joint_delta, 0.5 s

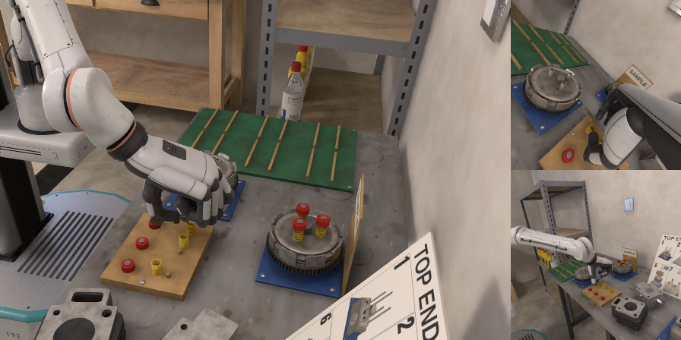R joints 51 39 67 21 75 -105, 613 -445 844, 5 2 -100, 95 30 5, 17, tips 24 39 154, 25 92 156, 9 62 105, -15 57 93, -30 56 84. Torso joints 335. Camera 804 -1033 1374, -12 82 -56, 98 17 5

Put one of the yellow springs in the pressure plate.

R500500500500500500499t500502500i499501501m500500501r500500501l500500501
